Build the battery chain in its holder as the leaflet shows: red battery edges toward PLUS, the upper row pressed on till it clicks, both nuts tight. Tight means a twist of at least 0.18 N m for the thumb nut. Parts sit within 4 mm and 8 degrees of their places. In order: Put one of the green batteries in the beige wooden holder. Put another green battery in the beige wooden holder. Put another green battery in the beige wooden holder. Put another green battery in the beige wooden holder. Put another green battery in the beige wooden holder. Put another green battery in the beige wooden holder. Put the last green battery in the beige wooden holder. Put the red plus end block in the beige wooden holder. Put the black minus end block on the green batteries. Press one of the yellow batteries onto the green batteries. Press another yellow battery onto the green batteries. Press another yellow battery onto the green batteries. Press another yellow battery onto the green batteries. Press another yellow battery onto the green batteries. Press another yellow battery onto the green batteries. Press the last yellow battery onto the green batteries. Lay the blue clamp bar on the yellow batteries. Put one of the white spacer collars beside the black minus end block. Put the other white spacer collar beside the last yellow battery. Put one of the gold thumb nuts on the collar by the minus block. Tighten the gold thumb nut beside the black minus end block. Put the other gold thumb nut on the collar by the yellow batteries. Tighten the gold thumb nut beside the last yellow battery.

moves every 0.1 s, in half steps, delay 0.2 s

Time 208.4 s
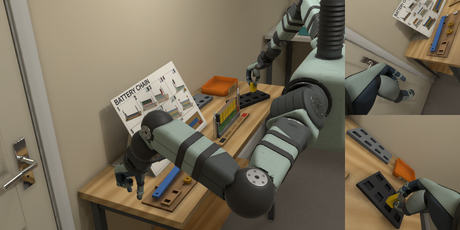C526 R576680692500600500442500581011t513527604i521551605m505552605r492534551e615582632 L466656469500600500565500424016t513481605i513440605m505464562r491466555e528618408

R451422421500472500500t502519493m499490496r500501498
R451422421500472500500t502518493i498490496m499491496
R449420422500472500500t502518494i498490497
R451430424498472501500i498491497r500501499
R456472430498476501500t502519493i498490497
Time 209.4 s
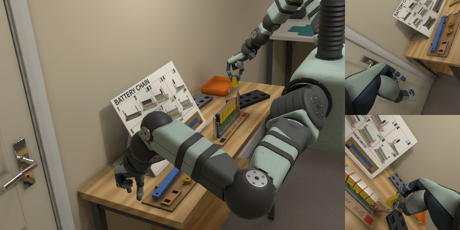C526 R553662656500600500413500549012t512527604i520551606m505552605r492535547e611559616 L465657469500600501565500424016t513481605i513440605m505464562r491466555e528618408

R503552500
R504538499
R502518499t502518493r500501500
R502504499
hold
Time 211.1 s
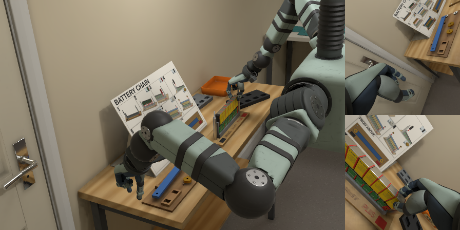C526 R552682655495600500413496549012t512527604i520551606m505552605r492536547e607574627 L465656469500600500565500424016t513481605i513440605m505464562r491466555e528618408

R503512500
Rt503521492m500490496
hold
hold
R504504499t502518494i498492497m499492497
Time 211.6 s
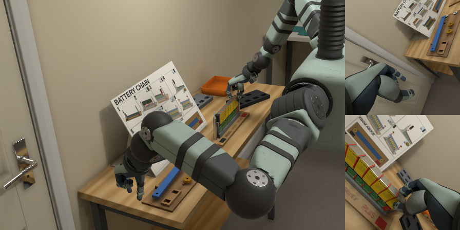C526 R552682655495600500413496549012t512526604i521551605m506551605r492536547e607574628 L466656469500600501565500424016t513481605i513440605m505464562r491466555e528618408

R504500499t501507498i499497499m499497499
R503500497t500499500i501500500m500500499
Ri500501500m500501500
hold
Rt500500499i500501500m500501500
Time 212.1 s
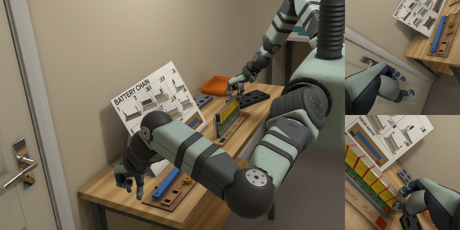C526 R552682655495600500413496549015t512525604i521552605m506552605r492536547e607574627 L465656469500600500565500424016t513481605i513440605m505464562r491466555e528618408

Rt500498500i500502500m500502500
R503496500t500494500i500508500m500507500r500499502
R503476500r500498505
R499454496i499504500m500504500r500498506e514468483
R488440479t500499500
R473436458r500500503
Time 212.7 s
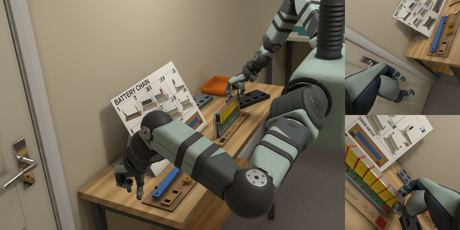C526 R552678655495600499413496549027t512519604i521560605m506559605r492535551e609570625 L465656469500600500565500424016t513481605i513440605m505464562r491466555e528618408

R457448432500498500500r500500502
R442464410t501498500i500502500m500502500
R435476401499498498500t501495500i500505500m500505500
R431484396500496497500t500494500i500506500m500505500r500500501
R431490394
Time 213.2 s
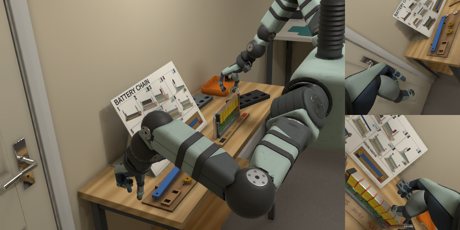C526 R543666641495600500413496548029t512519604i520560605m506560605r492534555e604560616 L466656469500600500565500424016t513481605i513440605m505464562r491466555e528618408

R434494394500498500500
R432500395500496500500
R432506395499496498500
R434512397499496498500
R434516397
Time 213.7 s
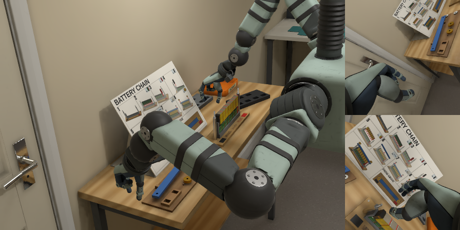C526 R524664611498600500411498545040t512513604i520566605m506565605r492534556e583555597 L465657469500600500565500424016t513481605i513440605m505464562r491466555e528618408

R434522397500498500500
R435526398500496500500e443540443
R436532400500496500500e445552468
R437536404500496500500e445566486
R441536409e447574492
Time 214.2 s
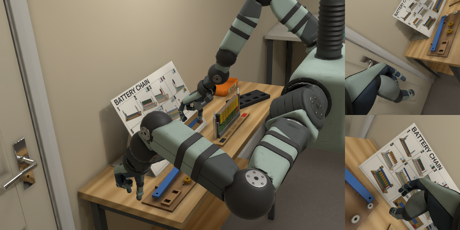C526 R505670582499600499410500543040t512513604i520566605m506565605r492534556e565562577 L465657469500600501565500424016t513481605i513440605m505464562r491466555e528618408

R447534417500498500500e451576491
R456530427e459572487
R465528441e467568485
R477526462500500500500e476558489
R488522479e483544496
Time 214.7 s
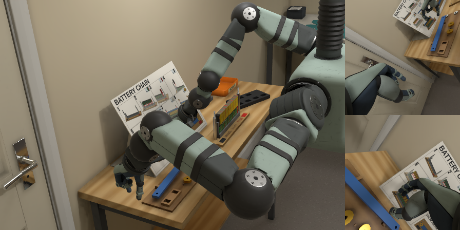C526 R488680557500600499409501541040t512513604i520566605m506565605r492534556e551580574 L465656469500600500565500424016t513481605i513440605m505464562r491466555e528618408

R496512493e492524499
R502504499e496512498
Re499504498
hold
hold
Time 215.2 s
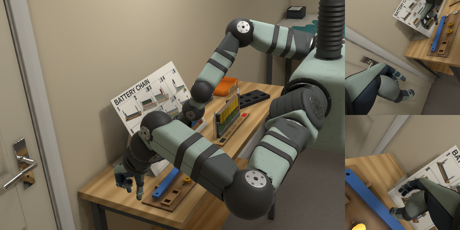C526 R485685551500600499409501541040t512513604i520566605m506565605r492534556e548590573 L465656469500600500565500424016t513481605i513440605m505464562r491466555e528618408

hold
R504498502
R505498503
hold
hold
hold
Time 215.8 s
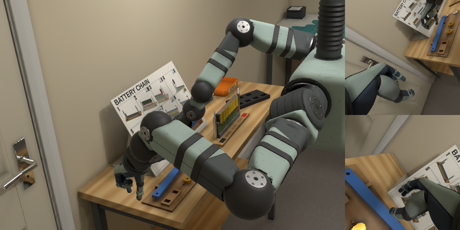C526 R485685551500600499409501541040t512513604i520566605m506565605r492534556e548589573 L465656469500600500565500424016t513481605i513440605m505464562r491466555e528618408

R506512498e495518504
R513526494e490536510
R518538490503502500500e491544508
R520542489e490550503
R515540490e491550505
R510536497500502500500e494544505
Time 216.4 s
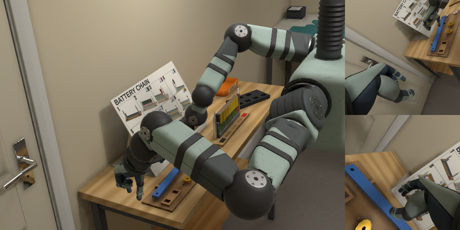C526 R487691550500600500409500541040t512513604i520566605m506565605r492534556e546598575 L465656469500600500565500424016t513481605i513440605m505464562r491466555e528618408

R506528498e497534503
R504520499t500502500i500498500m500499500
R503510500t500505500i500494500m500495500
R503504500t500509500i500491500m500492500
Rt500511500i500490500m500490500
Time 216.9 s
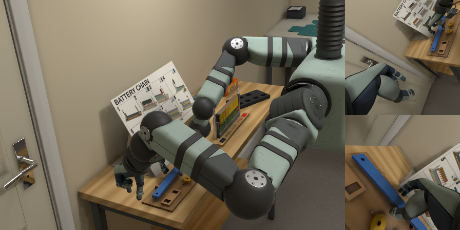C526 R489699549500600500409500542039t512513604i520565605m506565605r492534556e545605576 L465656469500600500565500424016t513481605i513440605m505464562r491466555e528618408

Rt500506500i500494500m500495500
Rt500503500i500496500m500495500
R503496500t501512497i499493498m499494498r500500499
R503484500t503526490i498486495m499488495r500500497
R504466505t504533485i498483493m499486493
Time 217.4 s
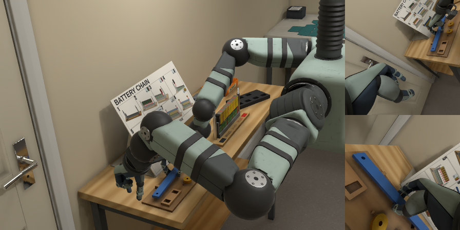C526 R489699548500600500409500542021t512522605i520555606m506555605r492534556e545606576 L465657469500600501565500424016t513481605i513440605m505464562r491466555e528618408

R511454520t504529487i498485494m499487494r500500498
R516448539t503528488i498484494m499486494r500500498
R524444561t503526490i497485495m500487495r500500498
R530444581500502500500t503523491i498486495m500488495r500500498
R535444593t502521493i498488496m500490496r500500498
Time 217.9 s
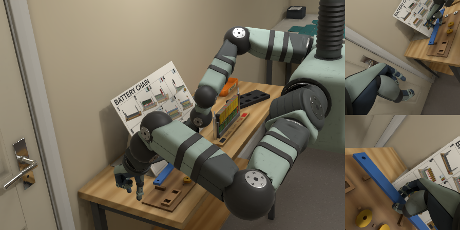C526 R491687557500600500409500542018t512524604i520554605m505555605r492534551e549595584 L465657469500600501565500424016t513481605i513440605m505464562r491466555e528618408

R538442600499502498500t502518494i499489497m499491497r500500498e555456587
R542444605499504498500t502516495i499490497m500492497r500500498e567460588
R546448607t502515495i499491497r500501498e574464581
R552454605502502499500t502514496i498491498m500493497e582470578
R558460602499504498500
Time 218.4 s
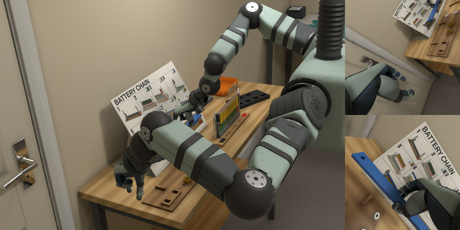C526 R500674582500600500410500544019t512523604i521554605m506555605r492534549e561584603 L465656469500600501565500424016t513481605i513440605m505464562r491466555e528618408

R568470602499504498500t502518494i498490497m499491496r500501499
R574476600t502519494m499492497
R579484596500502500500
R583490592500504500500e613522552
R582496585e611532544
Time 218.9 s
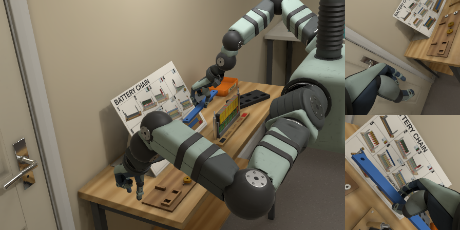C526 R520664613500600500411500546019t512523604i520554606m505554605r492536547e595579627 L465656469500600501565500424016t513481605i513440605m505464562r491466555e528618408

R576500577499502498500e603534532
R563504565e587538522
R553506552e571532511
R538512536e543526506
R521516522e522520505
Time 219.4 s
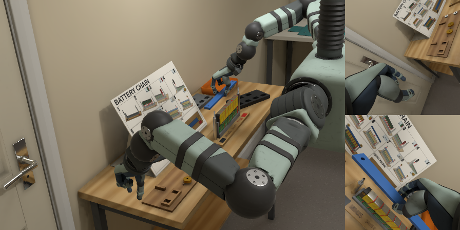C526 R539665633501600500412501548019t512523604i520554606m505554605r492536547e622589635 L466656469500600500565500424016t513481605i513440605m505464562r491466555e528618408

R510512510e504510502
Re498506501
hold
hold
hold
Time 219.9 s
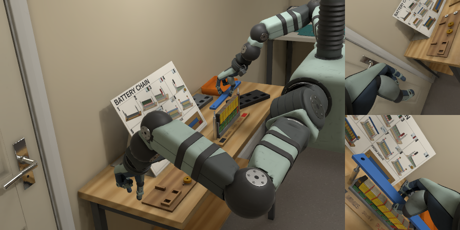C526 R541667636501600500412501548019t512523604i520554606m505554605r492536547e626592635 L465656469500600500565500424016t513481605i513440605m505464562r491466555e528618408

hold
R502498499
R500498497
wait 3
R504502499
R507504499
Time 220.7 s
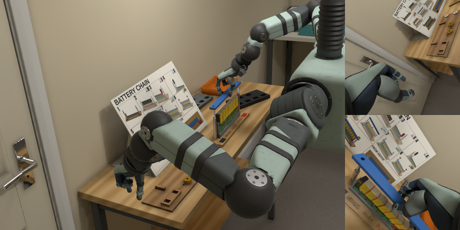C526 R541667636501600500412501548019t512523604i520554606m505554605r492536547e625592635 L465656469500600500565500424016t513481605i513440605m505464562r491466555e528618408

R509506498500502503500
R509508498
R510508500500500503500
R509508498
R506508501498500501500
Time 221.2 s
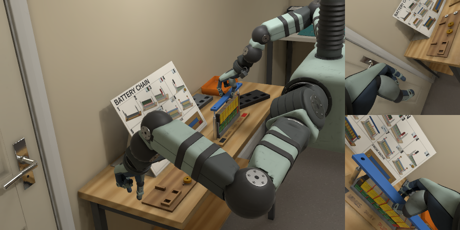C526 R543669635499600500413499549019t512523604i520554606m505554605r492536547e628594636 L465656469500600500565500424016t513481605i513440605m505464562r491466555e528618408

R503508500
R500506500
R498502501
R497502503
R495502504
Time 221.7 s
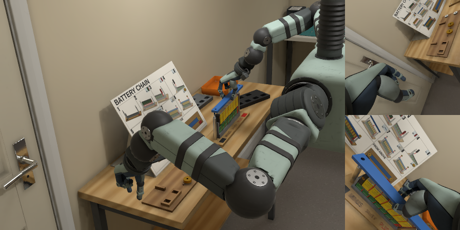C526 R543671635499600499413499549019t512523604i520554605m505554605r492536547e628595636 L466656469500600501565500424016t513481605i513440605m505464562r491466555e528618408

R498504504t501520494i499490497m500492497
hold
R503502500
R503502497
R503506497t502518494
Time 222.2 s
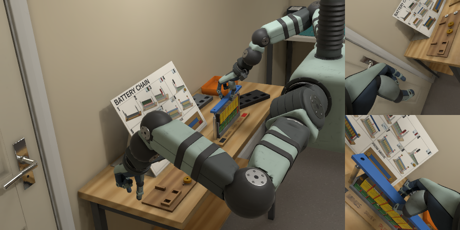C526 R542672636499600499413500549019t512523604i520554606m506554605r492536547e627595636 L465656469500600500565500424016t513481605i513440605m505464562r491466555e528618408

R502510499
R503510500
R503508500
R503510500
R502510499
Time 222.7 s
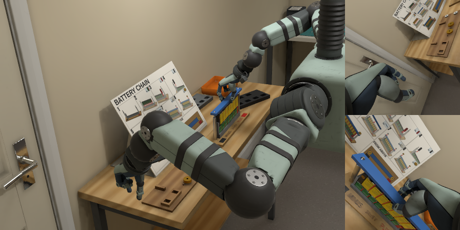C526 R542674636499600499413499549019t512523604i520554606m506554605r492536547e626596636 L465656469500600500565500424016t513481605i513440605m505464562r491466555e528618408

R502510499
R503508500
R503506500
R503504500
hold
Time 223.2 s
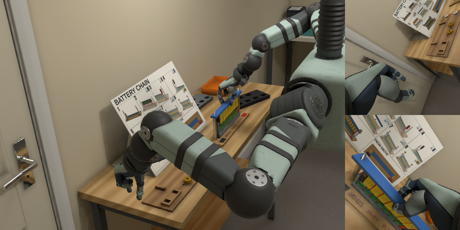C526 R542677636499600499413499549019t512523604i520554606m506554605r492536547e626596637 L465656469500600500565500424016t513481605i513440605m505464562r491466555e528618408

hold
Rt501516495i499491497m499493497
Rt501507498i499496499m500497499
Rt501500500i500501500m501500500
Rt500499500m500501500
Ri500501500m500501500
Ri500501500m500501500
Rt500499500i500502500m500502500
R502496499t500494500i500506500m500506500r500499501
R502478499t500491500i500509500m500508500r500499504
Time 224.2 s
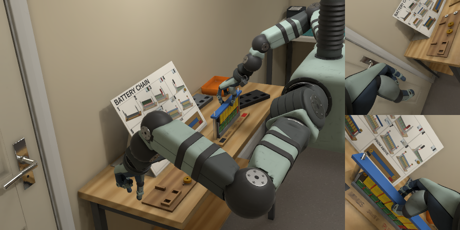C526 R542677636499600499413499549023t512521604i520556606m506556605r492536547e626596637 L465656469500600500565500424016t513481605i513440605m505464562r491466555e528618408

R498458494t500494500i500507500r500499504
R488450476t500498500m499503500r500499505
R473452455r500499504
R458464433r500499504
R447480417502500499500t500503500i500497499m500498500
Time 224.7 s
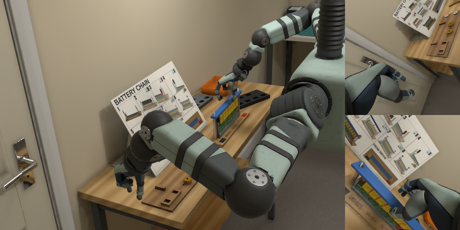C526 R541670634499600499413499549038t512514604i520565606m506564605r492534551e625593636 L466656469500600500565500424016t513481605i513440605m505464562r491466555e528618408

R441496406t500502500i500498499m500499500
R439510403t501511499i499494499m500495499r500500499e372472457
R441526406501500502500t500501500i500499500m500499500r500501500e374490450
R445540411t500503500i500499500m500498500e375506442
R447552414t501512497i500494499m500493498r500500499e381524437
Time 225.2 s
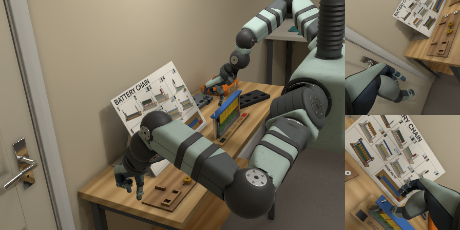C526 R526667611500600500413500549032t513518604i520562605m505562605r492533555e597580628 L465657469500600500565500424016t513481605i513440605m505464562r491466555e528618408

R450560420500500500500t500501500i500500501m500499500r500500501e393536435
R457562429t500495501i500501501e411546439
R463562439r500500501
R475558456
R484552471
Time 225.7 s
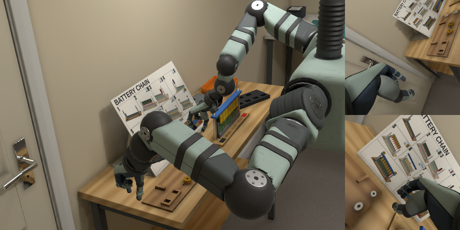C526 R511682587500600500413500549024t513522604i520560605m505559605r492534555e566587611 L465657469500600500565500424016t513481605i513440605m505464562r491466555e528618408

R494544487
R500536497
R501518502
hold
hold
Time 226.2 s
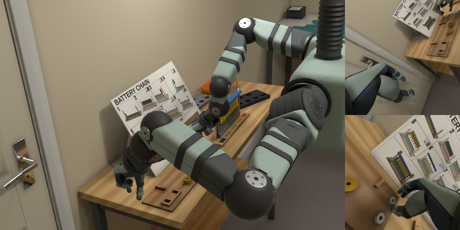C526 R507696580500600500413500549030t513518605i520560606m505560605r492534556e557597604 L465656469500600500565500424016t513481605i513440605m505464562r491466555e528618408

R503500500
hold
R501506502502500499500
R498516504
R497520503
R500518500
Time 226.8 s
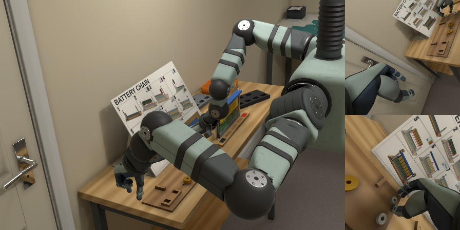C526 R506698580501600500413500549030t513518605i520560606m505560605r492534556e556598604 L465656469500600501565500424016t513481605i513440605m505464562r491466555e528618408

R503512500501500502500t500505500i500496500m500497501
Rt500506500i500494500m500494501
R503502500t500506500i500494500m500491500
R501502502t500506500i500494500m500494500
Rt500505500i500495500m500495500
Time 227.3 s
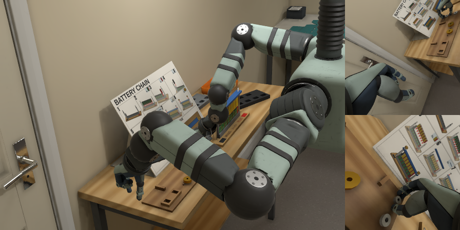C526 R506701580500600501413500549022t513521605i520556606m505556606r492534556e555601603 L465656469500600500565500424016t513481605i513440605m505464562r491466555e528618408

Rt500506500
R503494503t501507498i500497499m500497499
R503480503t501513496i499494498m500495497r500500498
R503460500t501512496i499493498m500493497
R503442497i499492498r500500497
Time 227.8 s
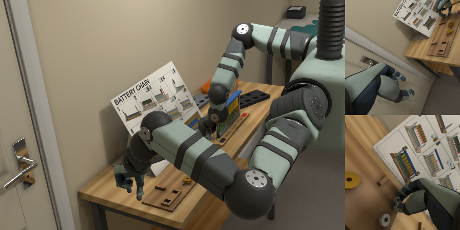C526 R506700580500600501413500549012t513526605i520551605m505550606r492534556e555601603 L465657469500600500565500424016t513481605i513440605m505464562r491466555e528618408

R510432510t501513496i499491497m500492497e524458519
R524426529i498492497r500500498e541448534
R542426551t501512497i498494498m499494498r500500498e561444549
R554432569t500510497i498495498m499495498r500500498
R559438576497500500500t500509498i499496499m500496499r500500498
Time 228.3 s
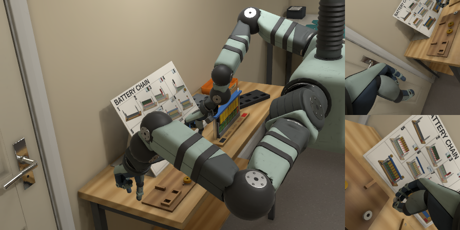C526 R510681586500600501413499549010t513526605i520549605m505548605r492534552e565586610 L465657469500600501565500424016t513481605i513440605m505464562r491466555e528618408

R557444572t500507498i499497499m500497499r500500498
R552452563t500506499r500501498
R544460554t500505499i500497499m500498499r499501499
R533480540t500504499i500498499r500501501
R520502528t500504499r500500502
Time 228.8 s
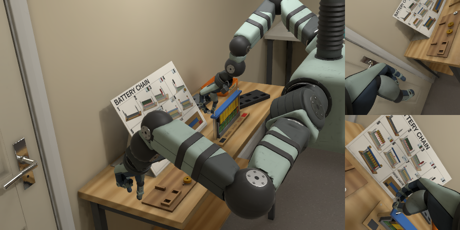C526 R524668604500600500413499549011t513526605i520549606m505549606r492535549e587578623 L466656469500600501565500424016t513481605i513440605m505464562r491466555e528618408

R511510514t500503499r500499503
R505506506m500499499
Rt500504499m500498499
Rt500507498i499497499m500497498
Rt500510498i499496499m500496498r500501499
